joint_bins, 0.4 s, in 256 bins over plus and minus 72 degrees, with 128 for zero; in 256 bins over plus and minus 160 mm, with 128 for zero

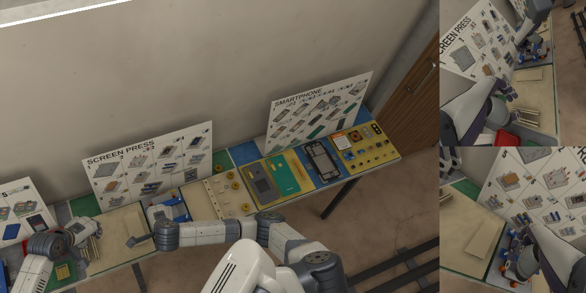R joints 38 7 -72 102 1 -98 76, 471 59 68, 3 -1 -100, 100 -9 3, 3, tips 18 33 107, 19 58 108, 7 44 65, -10 42 58, -22 41 53. L joints 26 63 -37 110 80 -57 -25, 479 266 119, 0 0 -100, -57 82 0, 26, tips 15 -26 124, 24 -68 125, 7 -67 125, -10 -41 66, -21 -39 59. Torso joints 815. Base. Camera -12 158 1404, 44 -27 -86, -40 -91 8

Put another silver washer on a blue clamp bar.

127 128 128 127 127 129 128 1 128 128 128 128 128 128 128 128 128 128 128 128 128 128 128 128 128 128 128 128 128 128 69 128 128 128 128 128 128 128 128 128 128 128 128 128 128 128 128 128 128 128
